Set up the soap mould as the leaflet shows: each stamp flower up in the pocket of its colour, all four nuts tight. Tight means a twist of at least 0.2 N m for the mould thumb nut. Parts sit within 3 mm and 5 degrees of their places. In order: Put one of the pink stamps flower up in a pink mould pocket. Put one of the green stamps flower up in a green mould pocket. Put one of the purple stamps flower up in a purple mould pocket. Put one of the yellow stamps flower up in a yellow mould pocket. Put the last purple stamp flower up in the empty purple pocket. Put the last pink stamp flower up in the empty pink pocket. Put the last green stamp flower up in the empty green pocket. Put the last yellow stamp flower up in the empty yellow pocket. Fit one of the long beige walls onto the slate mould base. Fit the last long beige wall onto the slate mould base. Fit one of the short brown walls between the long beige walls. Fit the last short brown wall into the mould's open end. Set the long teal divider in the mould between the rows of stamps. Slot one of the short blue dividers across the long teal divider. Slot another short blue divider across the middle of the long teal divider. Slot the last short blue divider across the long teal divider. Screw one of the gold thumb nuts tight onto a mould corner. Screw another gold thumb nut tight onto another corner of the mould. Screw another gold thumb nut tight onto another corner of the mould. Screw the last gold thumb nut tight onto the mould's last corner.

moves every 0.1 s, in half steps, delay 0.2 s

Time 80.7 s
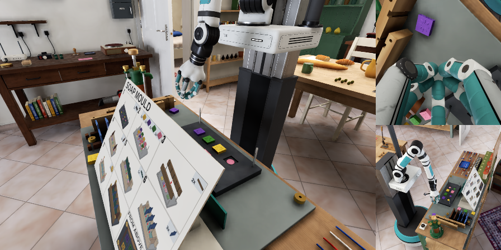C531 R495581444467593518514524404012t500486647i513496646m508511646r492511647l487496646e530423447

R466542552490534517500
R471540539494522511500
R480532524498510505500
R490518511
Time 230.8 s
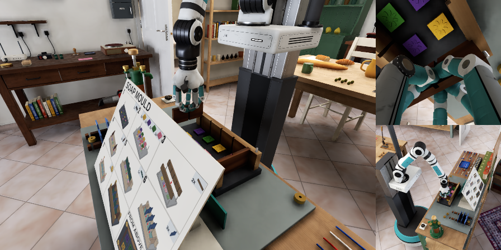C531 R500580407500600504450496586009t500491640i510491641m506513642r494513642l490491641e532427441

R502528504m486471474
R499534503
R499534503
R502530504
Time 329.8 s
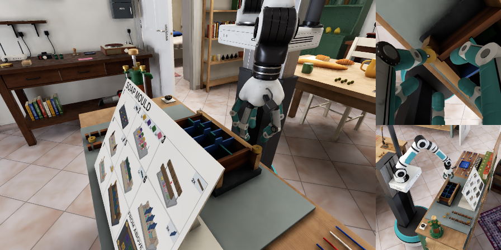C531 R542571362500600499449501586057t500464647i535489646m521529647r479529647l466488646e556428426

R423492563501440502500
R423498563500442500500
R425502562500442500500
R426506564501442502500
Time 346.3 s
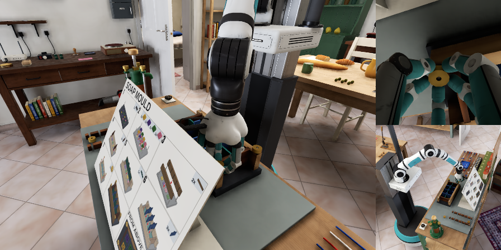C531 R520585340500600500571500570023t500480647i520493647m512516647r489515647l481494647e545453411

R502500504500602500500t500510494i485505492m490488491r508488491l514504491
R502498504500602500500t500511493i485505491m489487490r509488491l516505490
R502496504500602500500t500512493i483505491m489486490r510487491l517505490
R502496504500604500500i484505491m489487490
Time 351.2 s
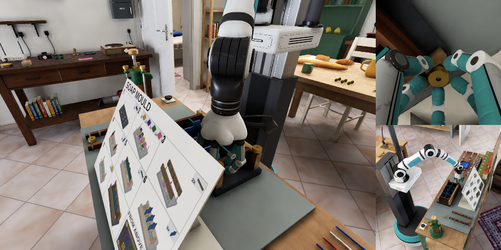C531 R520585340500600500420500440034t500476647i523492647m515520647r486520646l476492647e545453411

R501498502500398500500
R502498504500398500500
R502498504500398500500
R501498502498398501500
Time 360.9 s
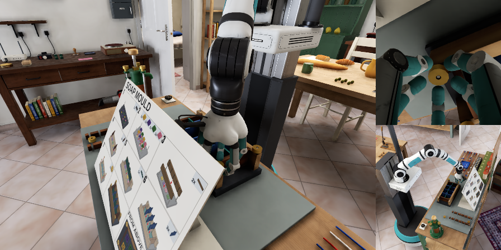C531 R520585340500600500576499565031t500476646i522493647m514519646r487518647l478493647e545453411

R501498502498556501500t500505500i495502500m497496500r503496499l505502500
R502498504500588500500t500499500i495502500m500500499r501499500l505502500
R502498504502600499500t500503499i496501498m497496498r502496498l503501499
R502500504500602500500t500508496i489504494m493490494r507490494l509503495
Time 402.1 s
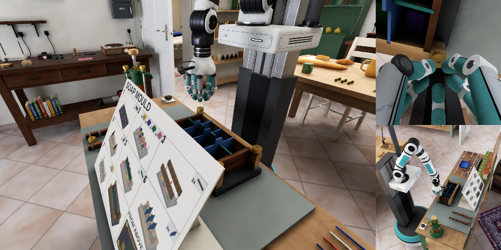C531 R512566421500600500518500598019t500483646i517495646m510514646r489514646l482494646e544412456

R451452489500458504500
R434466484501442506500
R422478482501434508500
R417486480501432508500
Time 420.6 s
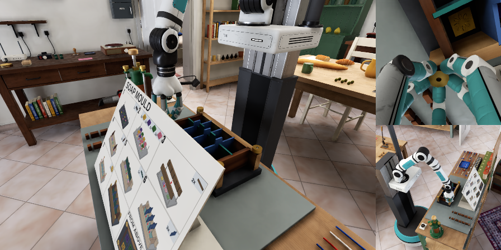C531 R483585404500600500414500449020t500483646i517494646m511514647r490516646l483495646e521435440

R497500503500602500500
R497500503500602500500
R500500504500602500500
R500500504500604500500
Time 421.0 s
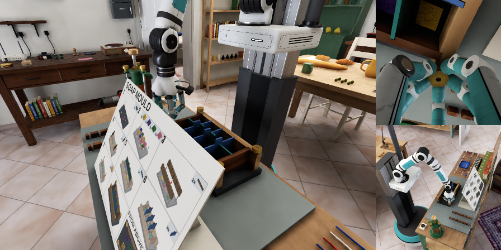C531 R483585404500600500403500524020t500483646i517494646m511514647r489515646l483494646e521435440

R500500504500604500500
R500500504500602500500
R500500504500602500500
R500500504500602500500
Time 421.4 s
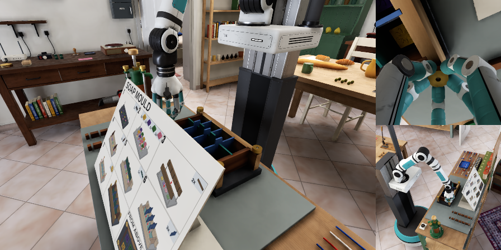C531 R483585404500600499449501586020t500483646i517494646m510514647r489515646l483494646e521435440

R500500504502602499500
R500500504502604499500
R500500504500584500500
R500500504501542502500
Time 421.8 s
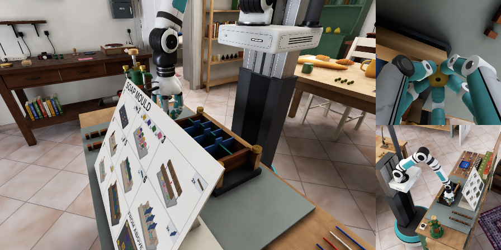C531 R483585404500600500523500597020t500483646i517494646m510514647r489515646l482494646e521435440

Ri483507490m488485489r514488490l517503491
R500500504500500500500
hold
hold
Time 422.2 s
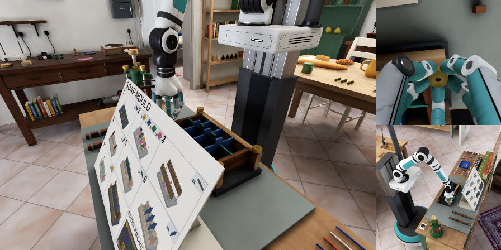C531 R483585404500600500550500586020t500483646i517494646m510514647r489515646l482494646e521435440

R502498504500498500500t500507496i490504495m494491494r508493495l510502495
R502498504500494500500t500501500i499500500m499499500r501499500l501500500
R500496504500482500500t500499500i501500500m500501500r500501500l499500500
R500496504500466500500r500501500
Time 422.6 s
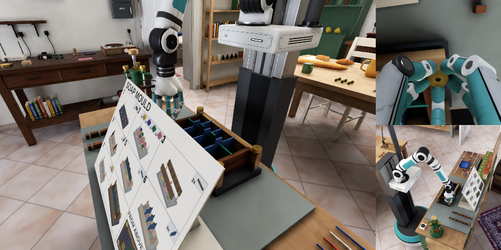C531 R483585404500600500549500587021t500482647i517494647m510515647r488515646l482493646e521435440

R502498504500438500500t500500499i501500499m501500499l500500499
R501498502500412500500t500500499m501501499r500501499l500500499
R501498502500400500500t500496499i504499500m503503500r498504499l496499499
R502498504500398500500t500495499i505499500m504505500r497505500l494499500
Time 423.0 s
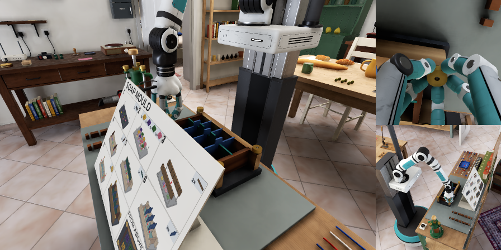C531 R482585404500600500497500600025t500479647i519494646m511516646r487517646l480493646e521435440

R502498504500398500500t500494499r498504500l494499500
R501498502498398501500t500498500m502502500r500501501l498500501
R501498502500398500500
R499498503500398500500l502501500
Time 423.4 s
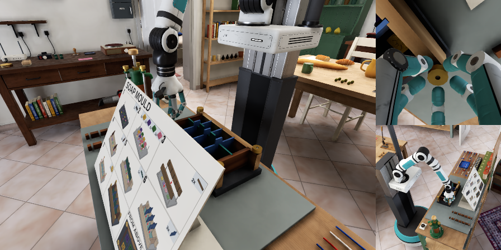C531 R483585405500600500435500576035t500474646i523493646m514520646r485521646l475492646e521435440

R499498503500398500500
R501498502500398500500l501500500
R501498502500398500500
R501498502500398500500
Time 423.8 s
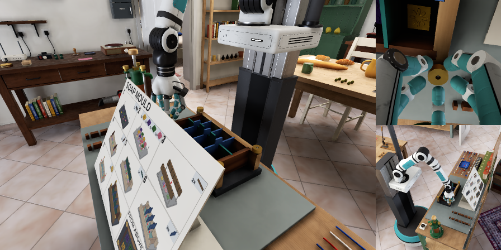C531 R483585405500600500400500499034t500475646i524493646m515520646r486520647l476492646e521435440

R501498502500398500500
R501498502500398500500
R501498502500398500500
R502498504500398500500
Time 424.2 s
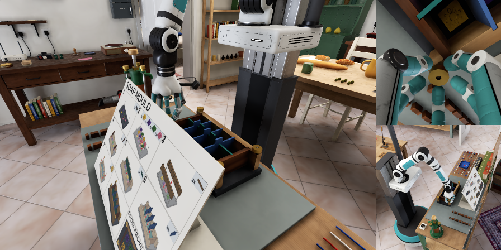C531 R483585404500600500423500436034t500475646i524493646m515520646r486520647l476492647e521435440

R502498504500398500500
R499498503500398500500
R499498503500398500500
R501498502500398500500
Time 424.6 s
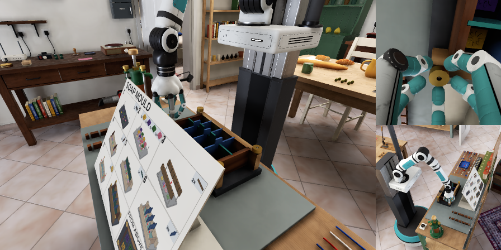C531 R482585405500600500499500400034t500475646i524493646m515520646r486520647l476492647e521435441

R501498502500398500500
R501498502500398500500
R502498504500398500500
R502498504500398500500
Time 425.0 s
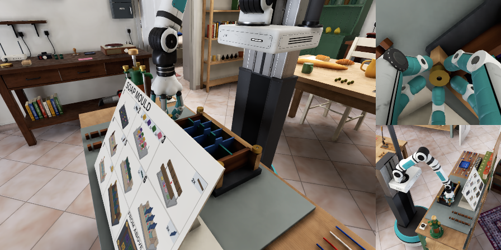C531 R483585405500600500569500428034t500475646i524493646m515520646r486520647l476492647e521435440

R501498502498398501500
R501498502498398501500
R501498502501398502500
R501498502501398502500
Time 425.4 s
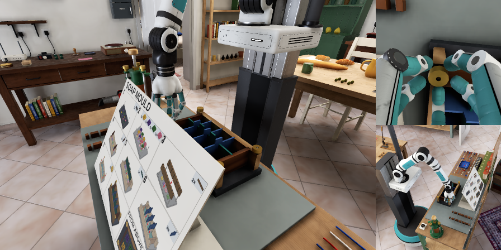C531 R483585405500600500600500497034t500475646i524493646m515520646r486520647l476492647e521435441

R501498502500418500500
R500498504499458498500
hold
hold
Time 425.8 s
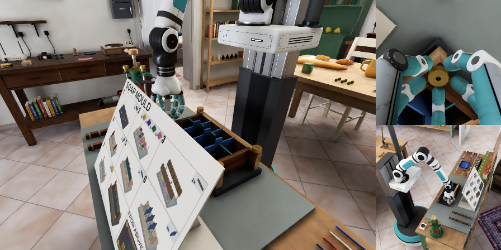C531 R483585405500600500590500544034t500475646i524493646m515520646r486520647l476492647e521435440

hold
R503500501t500502500i498500500m498498500r502497499l503501500
R503500501500504500500t500506500i495501500m497496500r503495499l505502500
R503500501500514500500t500509500i491503500r503496500
R500500500498526501500t500504500i496501500m497496500r503496500l505502500
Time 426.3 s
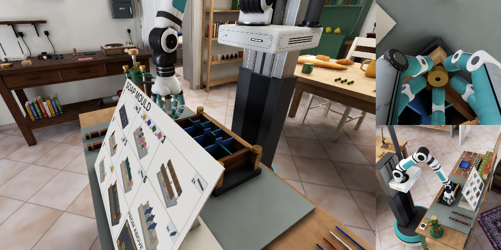C531 R483585404500600500591499541028t500478646i521493646m513518647r487517646l479493647e521435440

R501500502500556500500t500502500m497496500r503497500l505502500
R502500504500586500500t500501499i497501498m499498499r501498499l502501499
R501500502500600500500t500506497i491504496m495494496r504493496l508502496
R501500502500604500500t500511495i485506492m491489492r507488492l514504492
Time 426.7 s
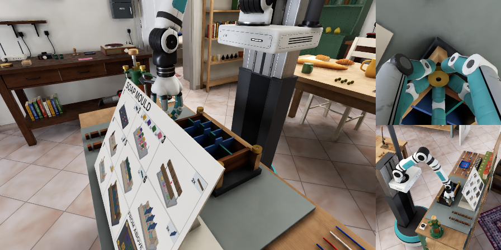C531 R483585404500600500600500493023t500481647i519493647m512515647r489516647l481494647e521435440

R501500502500604500500t500514493i481507489m488486489r510485490l518505489
R501498502500602500500i482506490m488487490l517504490
R501498502500602500500
R501498502500604500500
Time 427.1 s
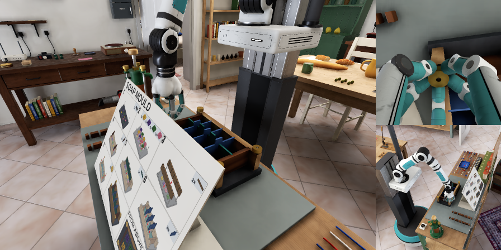C531 R483585404500600500566500425020t500483646i518495646m511515646r490515646l482494646e521435440

R501498502500604500500
R501498502500604500500
R501498502500604500500
R501498502498602501500
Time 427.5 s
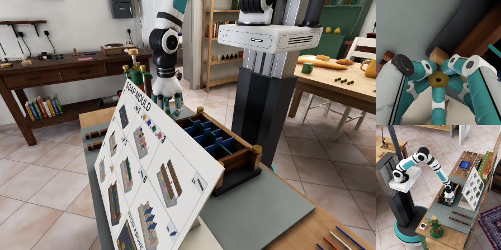C531 R483585404500600500493500400020t500483646i517495646m511515646r489514646l482494646e521435440

R501498502498602501500
R501498502500604500500
R501498502500604500500
R501498502500604500500
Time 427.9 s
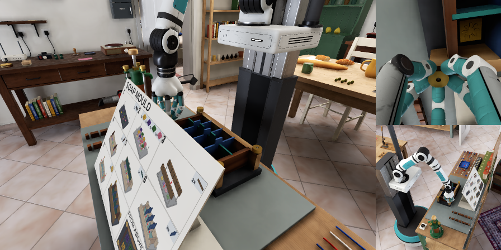C531 R483585404500600501425500434020t500483646i517495646m511515646r489514646l482494646e521435440

R501498502498604501500
R501498502498602501500
R501498502500602500500i483504491m489488491l517504490
R501498502500604500500
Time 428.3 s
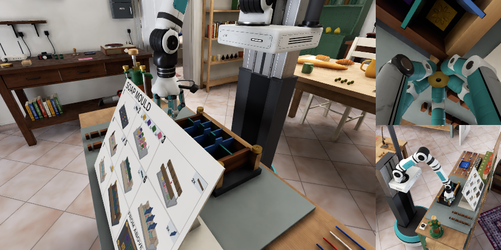C531 R483586404500600500400500497020t500483646i517495646m511515646r489515646l482494646e521435440

R501498502498604501500
R501498502498602501500
R501498502500602500500
R501498502500604500500
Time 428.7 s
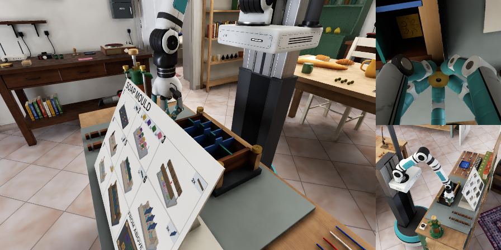C531 R483586404500600500434500575020t500483646i517495646m511515646r489515646l482494646e521435440

R501498502500604500500
R501498502500604500500
R501498502500604500500
R501498502498602501500
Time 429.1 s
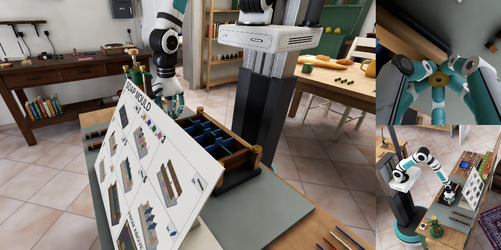C531 R483586404500600500506500600020t500483646i517495646m511515646r489515646l482494646e521435440

R501498502498582501500
R501498502500542500500
Ri482503490m488488491
R501498502500502500500t500508496i488501494m491493494r506490494l512502493
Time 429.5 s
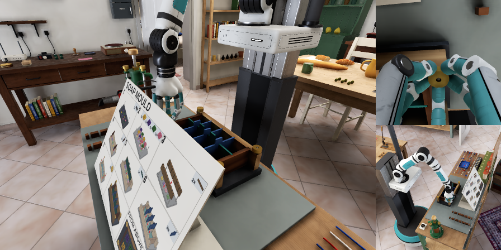C531 R483586404500600500551500586020t500483646i517495646m511515646r489515646l482494646e521435440

hold
hold
R501496502500498500500t500505498i493501497m495495497r504494497l507501497
R501496502500494500500t500501500i499500500m500499500r501499500l501500500
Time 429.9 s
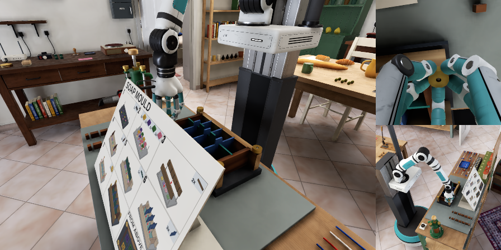C531 R483586404500600500552500586021t500482646i518494646m511515646r489515646l482494646e521435440

R501494502500482500500t500499500i501500500m501500500r500501500l499500500
R501494502500468500500m501500500
R501496502500440500500t500499499i500499499m500500499r500501499
R501496502500412500500i500499499m500501499l499500499
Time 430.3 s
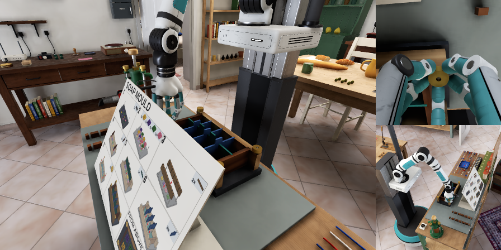C531 R483585404500600500534500594024t500481647i520495647m512516647r488516647l481494646e521435440

R502498504500400500500t500495499i503498499m503504499r498503499l496499500
R500498504500398500500r498503499
R499498503500398500500t500497500i503499500r498503500
R501498502499398498500t500498501i502499501m501501501
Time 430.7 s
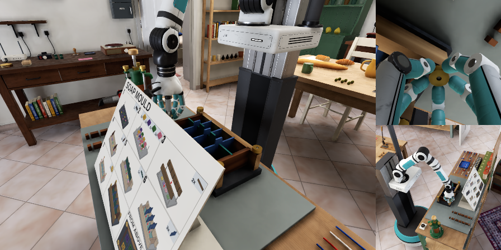C531 R483585404500600500461499592032t500477646i522493646m514520646r486519646l478493646e521435440

R502498504499396498500m500500501
R502498504500396500500
R501498502500398500500l499500500
R501498502500398500500
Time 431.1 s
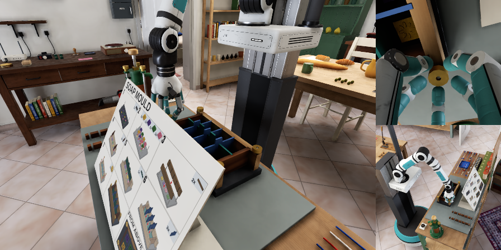C531 R483585404500600500411500546034t500475647i523492647m515520646r486520646l477493646e521435440

R499500503500398500500
R501498502500398500500
R501498502500398500500
R501498502500398500500
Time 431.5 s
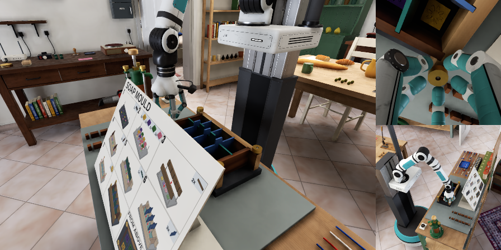C531 R483585404500600500407500462034t500475647i523492647m515520646r486520646l476493646e521435440

R502498504500398500500
R502498504500398500500
R501498502500398500500
R499498503500398500500
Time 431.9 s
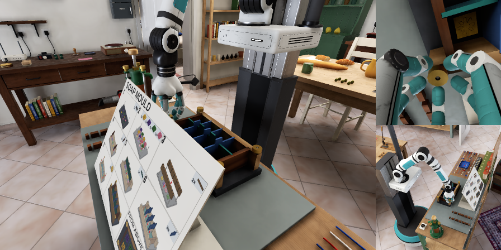C531 R483585404500600500452500412034t500475647i523492647m515520646r486520646l476493646e522435440

R499498503500396500500
R501498502500396500500
R501498502500398500500
R502498504500398500500
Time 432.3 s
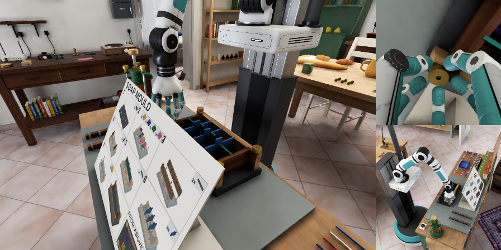C531 R483585404500600500528500404034t500475647i523492647m515520646r486520646l476493646e521435440

R502498504500398500500
R501498502500398500500
R501498502500398500500
R501498502500398500500
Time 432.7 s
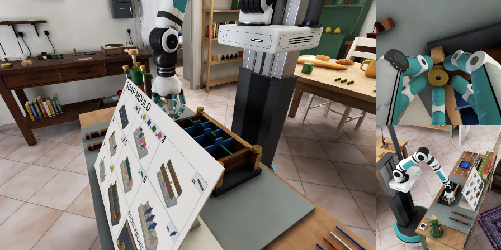C531 R483585404500600500591500459034t500475647i523492647m515520646r486520646l476493646e521435440

R501498502500398500500
R501498502500398500500
R502498504500416500500
R502498504498458501500
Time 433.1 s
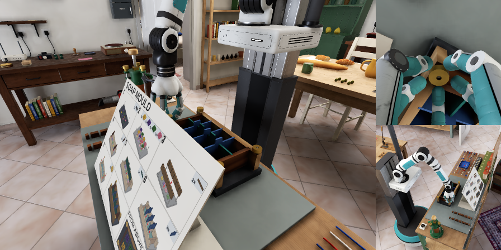C531 R483585404500600500597500526034t500475647i523492647m515520646r486520646l476493646e521435440

hold
R499498503500500500500
hold
hold
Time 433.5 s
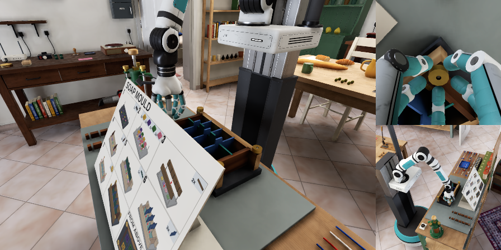C531 R483585404500600500590500544034t500475647i523492647m515520646r486520646l476493646e521435440

R501500502500502500500t500503500i496501500m498498500r501499501l502500500
R501500502500504500500t500505500i495502500m497496500r503496501l506501500
R501502502500512500500t500505500i495502500l509503500
R501500502500526500500t500505500i494502500m497496500r503495500l504501500
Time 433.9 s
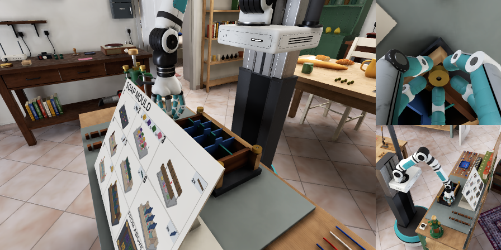C531 R483585404500600500591500541028t500479647i520493647m513518647r487518647l479493647e521435440

R501500502498556501500t500505500i499501499m497496500r504495499l505502500
R502498504498586501500t500501499i497501498m499499499r502498499l502500499
R502498504500600500500t500505497i490504494m494493495r505493495l510503495
R501500502500604500500t500510494i483506491m490488491r509487491l516505491
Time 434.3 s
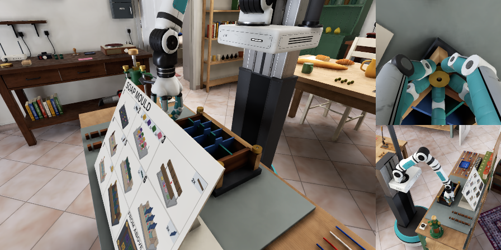C531 R483585404500600500600500503023t500481647i520493647m512516647r489516647l482495647e521435440

R501498502500604500500t500513493i481507489m488486490r511485489l519506489
R501498502500602500500r510486490l518505489
R501498502500602500500
R501496502500604500500i482506490l518504489
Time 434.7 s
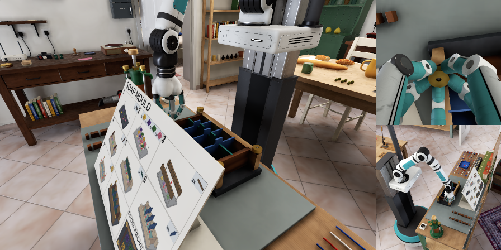C531 R483586404500600500573500432020t500482646i518494646m512514646r490514646l483495646e521435440

R501496502498604501500
R501498502498602501500i482505490
R501498502499602498500
R501496502499604498500
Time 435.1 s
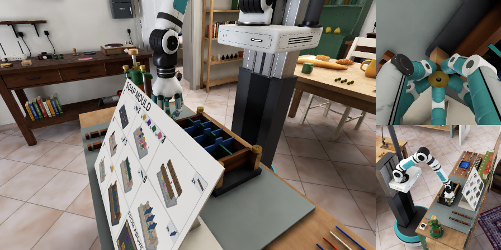C531 R483586404500600500504500400020t500482646i518494646m512514646r490514646l483495646e521435440

R501498502500604500500
R503498501498602501500
R503496501498602501500
R501496502500604500500
